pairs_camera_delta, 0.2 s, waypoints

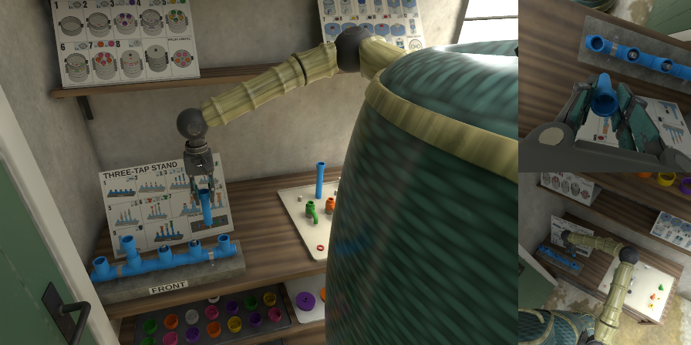R -171 70 892, 4 88 48, -97 14 -18, 31. Base. Camera 722, -4 -87 -48

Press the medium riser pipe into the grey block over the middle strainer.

position x=-41 y=+10 z=-34 rotation rx=-0.1 ry=-0.1 rz=+0.1 grip=-31 | base forward=+0 left=+0 turn_left=+0.0
